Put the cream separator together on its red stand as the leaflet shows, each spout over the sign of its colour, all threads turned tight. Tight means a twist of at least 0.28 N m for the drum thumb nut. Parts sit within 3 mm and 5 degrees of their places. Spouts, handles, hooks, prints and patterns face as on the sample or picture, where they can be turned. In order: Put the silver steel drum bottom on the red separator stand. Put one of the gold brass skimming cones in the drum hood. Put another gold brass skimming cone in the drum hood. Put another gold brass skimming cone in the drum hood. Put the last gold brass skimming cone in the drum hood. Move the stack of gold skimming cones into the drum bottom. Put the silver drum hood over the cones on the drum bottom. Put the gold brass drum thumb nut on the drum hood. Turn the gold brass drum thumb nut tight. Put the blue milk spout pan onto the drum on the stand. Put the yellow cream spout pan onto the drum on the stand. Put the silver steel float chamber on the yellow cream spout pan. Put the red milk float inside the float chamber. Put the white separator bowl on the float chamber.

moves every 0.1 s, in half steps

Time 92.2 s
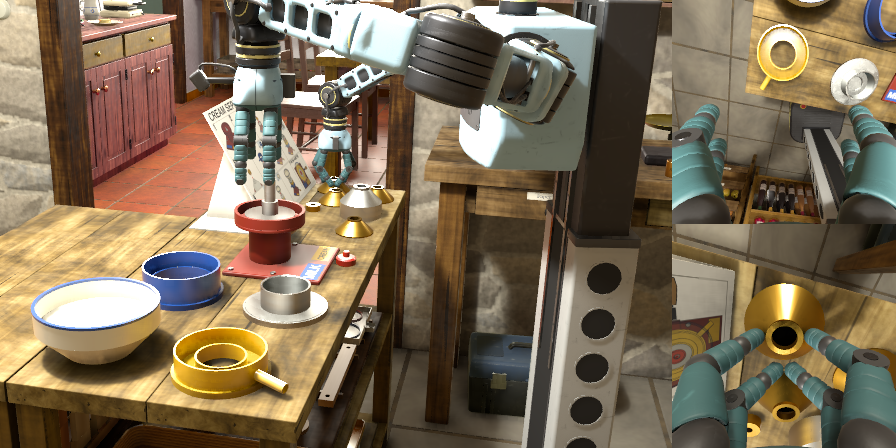C519 R504647769500600500600500504035t519475631i519526631m481507631r481492631e556555726 L476574533500600500501500600112t519566631i519434631m481434631r481566631e534531485

Rt500503499i500496499m500497498r500503498
R503496500t500507498i500491498m500493496r500507496
hold
Rm500493497r500507497
Ri500493499m500493497
R501496498
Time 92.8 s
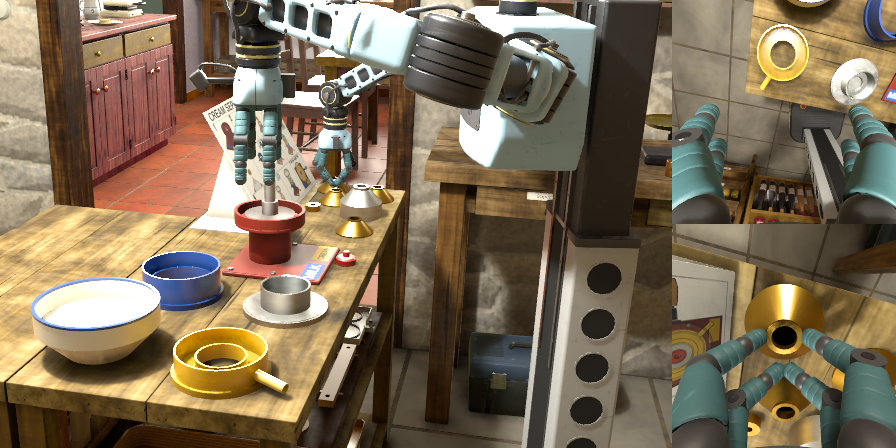C519 R504647769500600500600500504029t519478630i519523630m481506630r481494631e556555726 L476574534500600500501500600112t519566631i519434631m481434631r481566631e534531485

R501494498
R501492498r500507497
R502486497t500506499i500492498m500491496r500509496
R502482497i500490497m500490495r500510495
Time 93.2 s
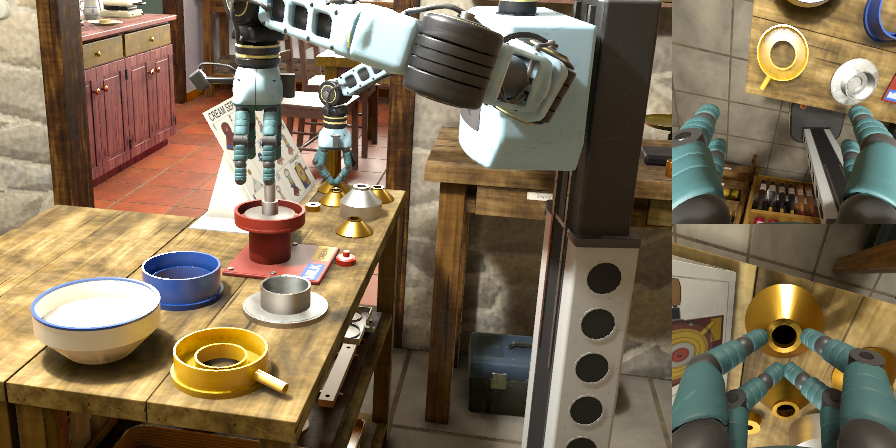C519 R504646769500600500600500504027t519479630i519522631m481506630r481494630e556554726 L476574534500600500501500600112t519566631i519434631m481434631r481566631e534531485

R502478497t500507499i500489497m500489495r500512495
R501480498t500504500i500494499m500491497r500509497
R501484498t500502499i500497499m500490496r500510496
Rt500503499i500497499m500487495r500512495
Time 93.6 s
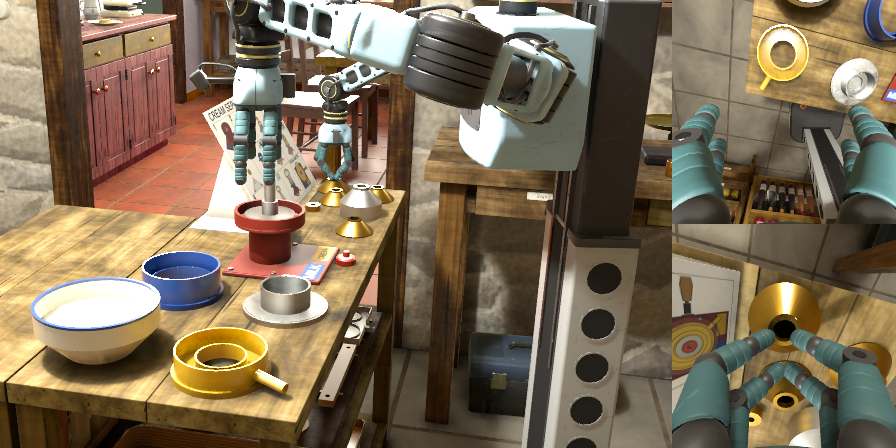C519 R504643769500600500600500504012t519485629i519513628m481506631r481494631e558553726 L476574534500600500501500600112t519566631i519434631m481434631r481566631e534531485

Rt500501501i500501502m500498500r500502500
Rt500500502i500501503
Rt500501502i500501503
Rt500503501i500498501
Rt500504500i500496500
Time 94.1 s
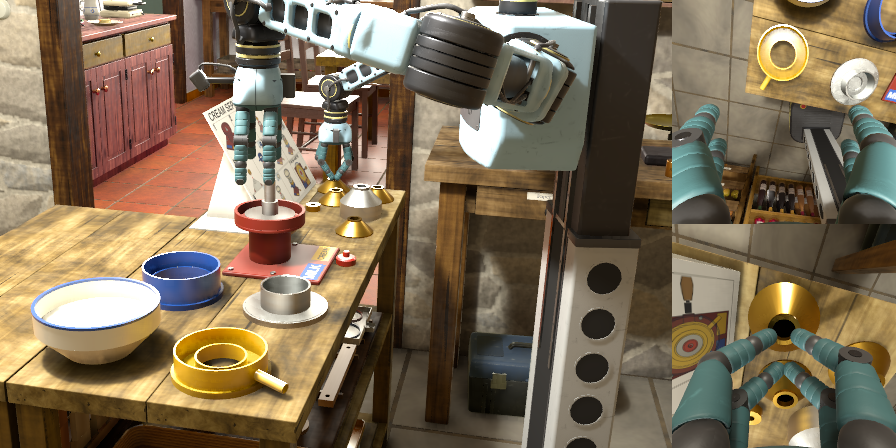C519 R504643769500600500600500504010t519487631i519514631m481507632r481493632e558553727 L476574534500600500501500600112t519566631i519434631m481434631r481566631e534531485

Rt500505500i500495500
Rt500491500i500509500m500514499r500486499
R503498500t500482500i500518500m500522499r500478499
Ri500517500
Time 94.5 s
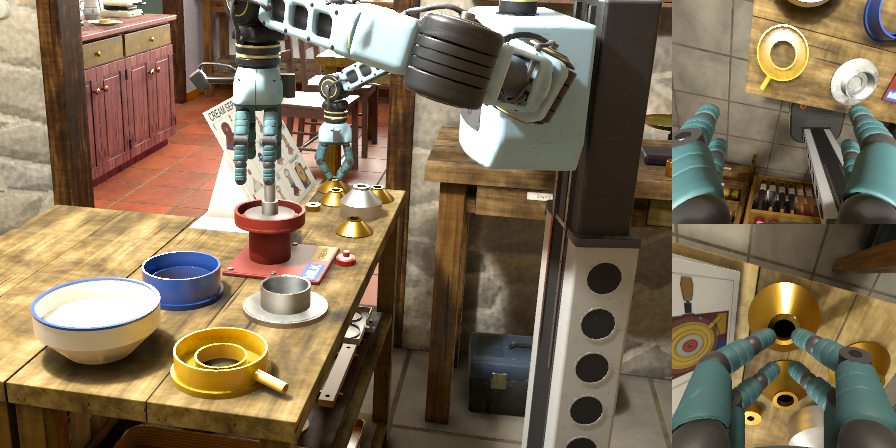C519 R504643769500600500600500504020t519481631i519518631m481516632r481484632e558553727 L476574534500600500501500600112t519566631i519434631m481434631r481566631e534531485

hold
hold
R503500500
R501502498
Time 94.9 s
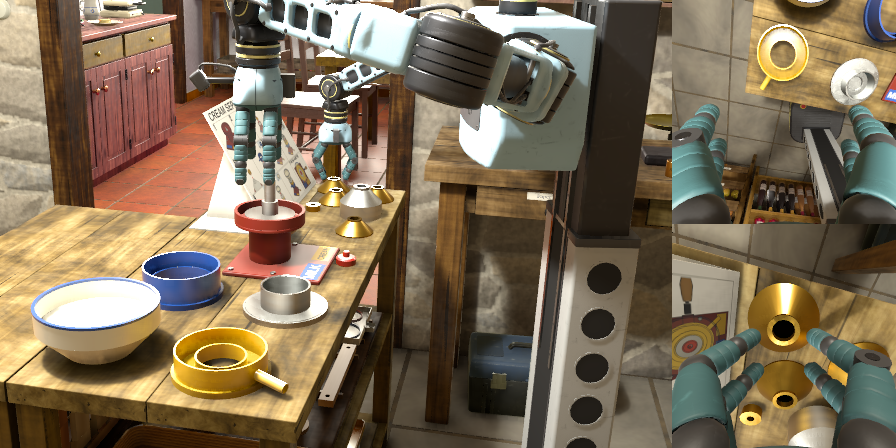C519 R504643769500600500600500504040t519472631i519528631m481528631r481472631e558553726 L476574534500600500501500600112t519566631i519434631m481434631r481566631e534531485

R501504498
R502506497
R504508498
R503510500
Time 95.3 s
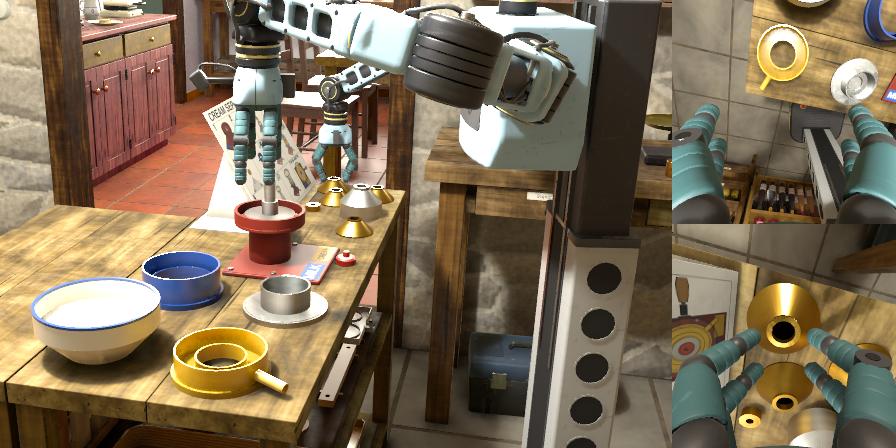C519 R505644769500600500600500504041t519472631i519528631m481529631r481471631e558553726 L476574534500600500501500600112t519566631i519434631m481434631r481566631e534531485

R501510498
R501510498
R501508498
hold
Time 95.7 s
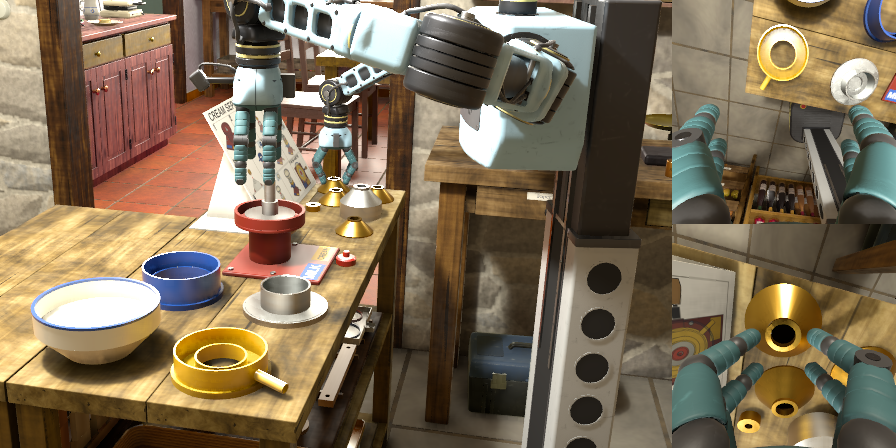C519 R505646769500600500600500504041t519472631i519528631m481529631r481471631e557554726 L476574534500600500501500600112t519566631i519434631m481434631r481566631e534531485

hold
hold
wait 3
R501498496
R499498494
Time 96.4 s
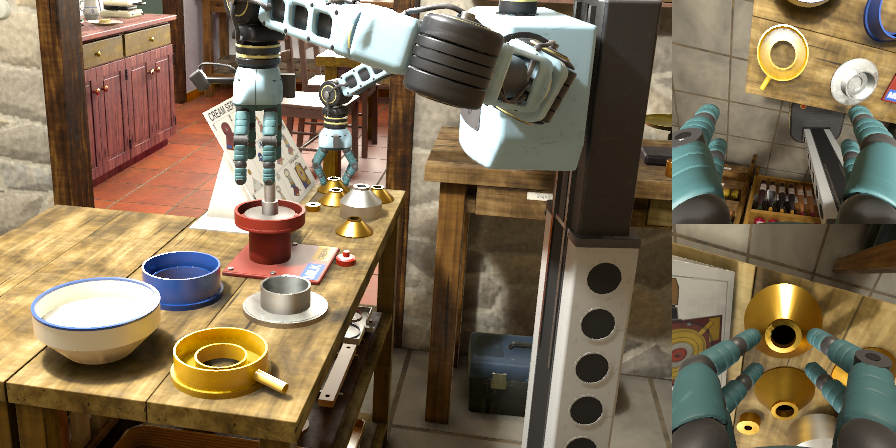C519 R505647769500600500600500504041t519472631i519528631m481529631r481471631e556554726 L476574534500600500501500600112t519566631i519434631m481434631r481566631e534531485

hold
hold
hold
Rt500505500i500495500m500495500r500505500
hold
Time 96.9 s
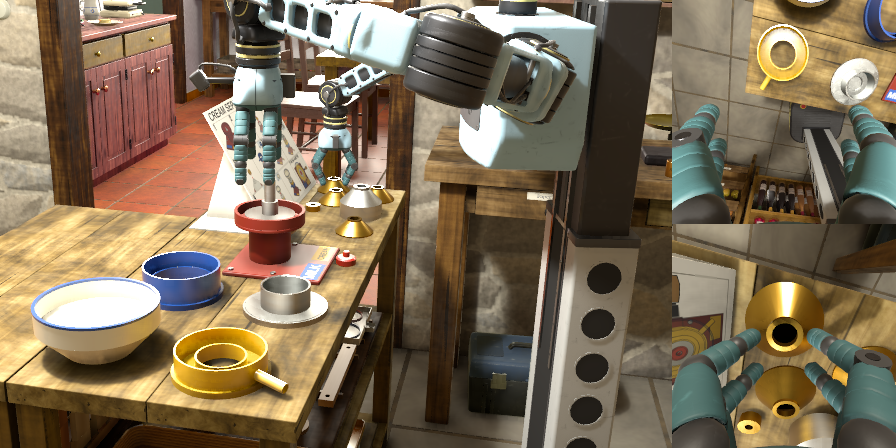C519 R504647769500600500600500504039t519473631i519528631m481528631r481472631e556554726 L476574534500600500501500600112t519566631i519434631m481434631r481566631e534531485

Rt500505500i500495500m500495500r500505500
Rt500505500i500495500m500495500r500505500
Rt500505500i500495500m500495500r500505500
Rt499500500i500499500m500495500r500505500
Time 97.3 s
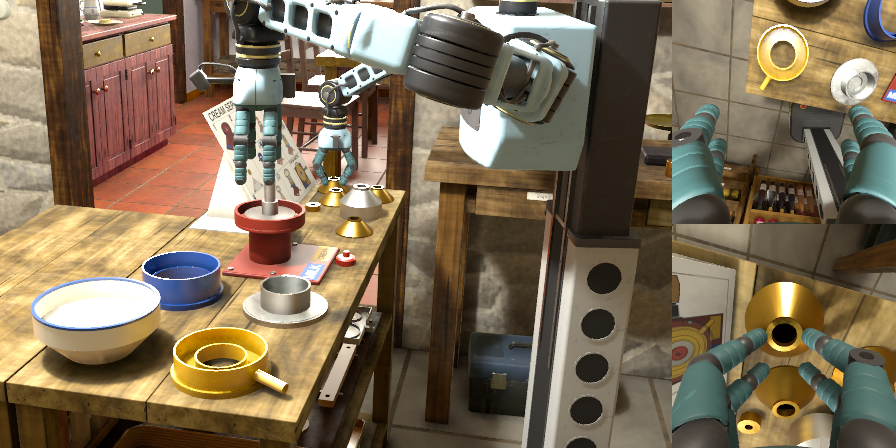C519 R504647769500600500600500504029t519478631i519523631m481522631r481478631e556554726 L476574534500600500501500600112t519566631i519434631m481434631r481566631e534531485

Rt500499500m500495500r500505500
Rm500495500r500505500
Rm500495500r500505500
Rm500495500r500505500
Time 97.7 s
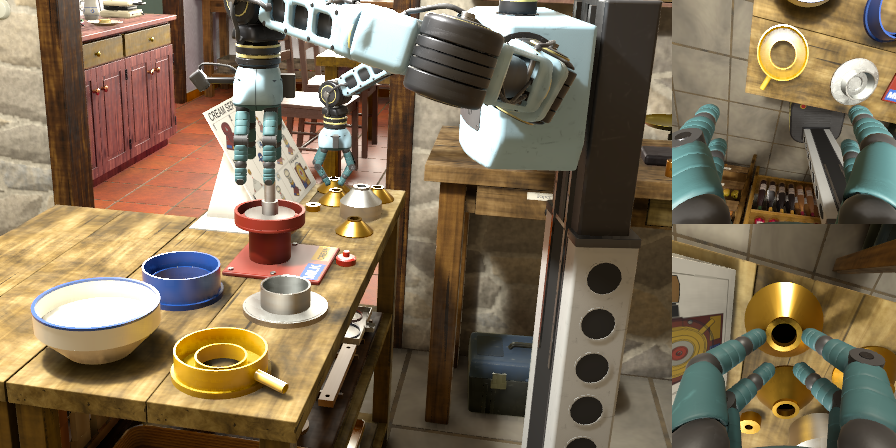C519 R504647769500600500600500504031t519477631i519524631m481516631r481484631e556554726 L476574534500600500501500600112t519566631i519434631m481434631r481566631e534531485

Rm500495500r500505500
Rm500495500r500505500
Rm500495500r500505500
Rm500495500r500505500
